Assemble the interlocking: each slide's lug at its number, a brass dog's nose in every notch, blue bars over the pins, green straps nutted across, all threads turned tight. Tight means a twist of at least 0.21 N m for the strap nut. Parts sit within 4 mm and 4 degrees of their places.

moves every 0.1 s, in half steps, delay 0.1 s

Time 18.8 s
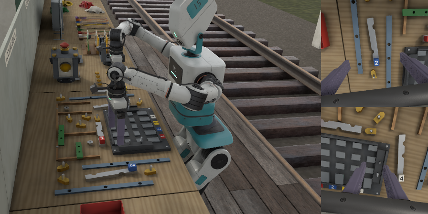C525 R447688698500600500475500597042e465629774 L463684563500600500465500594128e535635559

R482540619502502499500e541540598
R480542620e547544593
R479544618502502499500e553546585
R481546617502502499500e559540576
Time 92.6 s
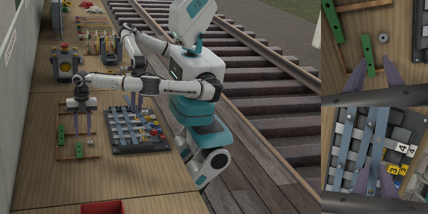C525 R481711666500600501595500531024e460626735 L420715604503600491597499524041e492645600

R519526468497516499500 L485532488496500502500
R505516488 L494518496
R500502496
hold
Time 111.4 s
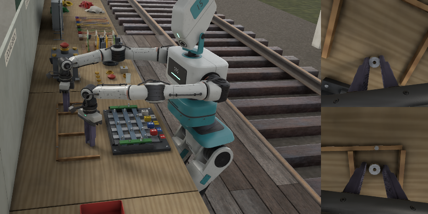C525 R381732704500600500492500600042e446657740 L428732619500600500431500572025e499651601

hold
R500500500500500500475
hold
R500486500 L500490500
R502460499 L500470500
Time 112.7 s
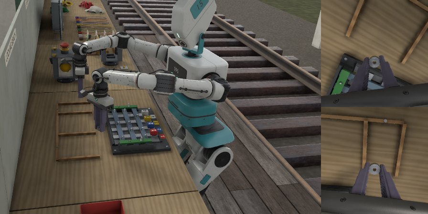C525 R407710704499600500481500598025e452644767 L444710619499600500423499563025e513633584

R623502498498486496500 L592500496501486497500
R623502498498486496500e521494541 L592502496501486497500
R623500498501488497500 L591500494501486497500
R623502498501488497500 L591500494501486497500
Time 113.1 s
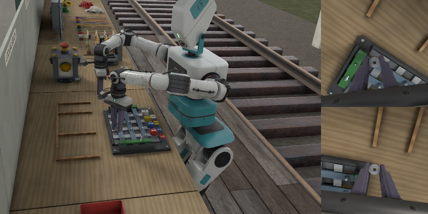C525 R430710704499600499472500596025e456644775 L461710618499600500417500556025e522629575

R621502499501486497500 L589502495499486498500
R616502499501486497500 L585502495499488498500e555490467
R600504498501488497500 L574504496501490497500e550490475
R569512499 L548512498501492497500
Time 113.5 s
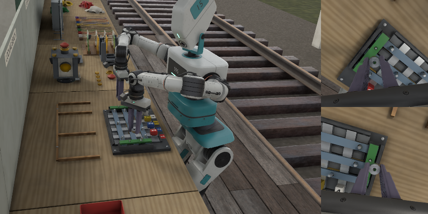C525 R459710704498600500462499592025e458643778 L483710616499600500412500547025e538627565

R538518499500496496500 L524516499
R514512497
L500504500
hold
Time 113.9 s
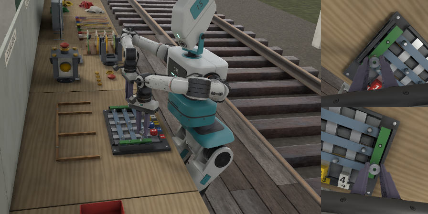C525 R466713703500600500459500591025e458643778 L488712616500600500410501544025e539627564

L500500500
R500504500 L500502500
R502510499498502501500 L497508499501500502500
R502516499 L497516499501498502500
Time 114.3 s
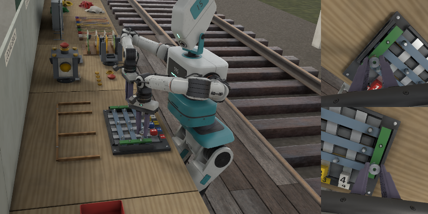C525 R466713703500600500459500591025e457644778 L488712616500600500410500544025e539628564

R500524500 L500522500
R500526500 L500524500
R500520500 L500520500
R500512500e500496500 L500512500
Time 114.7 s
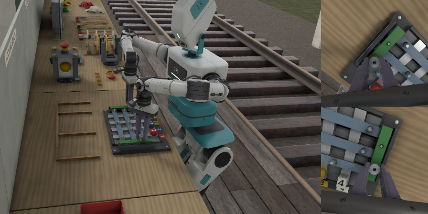C525 R467718703500600499460500592025e457646778 L488718616500600500410500543025e538630564

Re500496500
hold
hold
R500504500500546500500 L500502500500548500500
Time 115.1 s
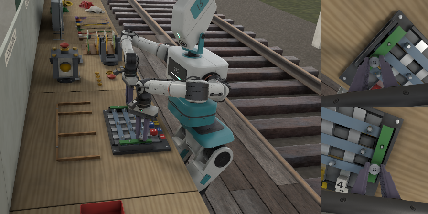C525 R467719703500600499460500592025e457646778 L488718616500600500410500544025e538630564

R500504500500592500500 L500502500500596500500e502510495
R500504500499608498500 L498502501500610500500
R501504502499608498500e502496499 L498502501498612501500
R501504502500608500500 L498502501500612500500
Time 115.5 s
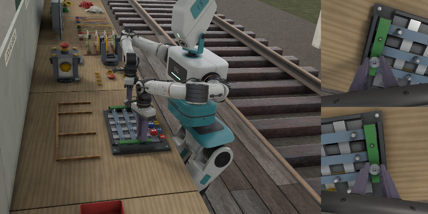C525 R467719703500600500523501597025e457645778 L488719616500600500457500590025e538633563

R501504502499610498500 L498502501500612500500e499508498
R501504502499610498500 L498502501500612500500
R501504502500610500500e500494500 L498502501500614500500
R501504502500608500500 L498502501501614502500
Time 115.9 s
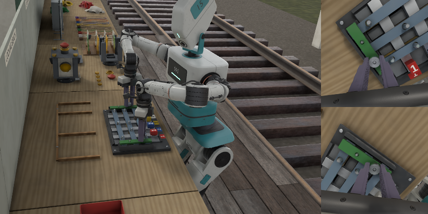C525 R467719703499600500587501549025e457644777 L488719616500600500540500592025e538635562

R501504502499608498500 L498502501501612502500
R501504502499610498500e503494501 L499502503498612501500e499506498
R501504502499610498500 L499502503498612501500
R501504502499610498500 L499502503500612500500
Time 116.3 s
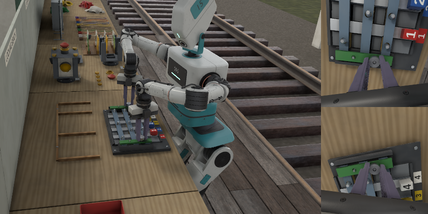C525 R466719703499600500598501479025e457643777 L488719616500600500592500539025e538637562

R503504501499610498500 L499502503500612500500e499508498
R503504501499608498500 L499502503500612500500
R503504501499608498500e501496502 L499502503500612500500
R503504501499610498500 L501502502500612500500
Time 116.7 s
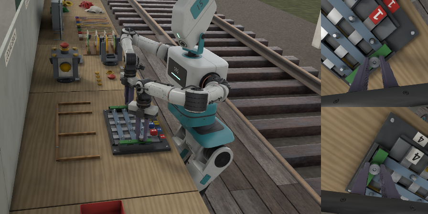C525 R466719703499600500551500414025e457643777 L488719616500600500590500456025e538639561

R503504501499610498500e503494501 L501502502500614500500e499506498
R503504501497610499500 L501502502500614500500
R503504501497610499500 L501502502500612500500
R503504501499608498500e501496502 L501502502500612500500e498504501
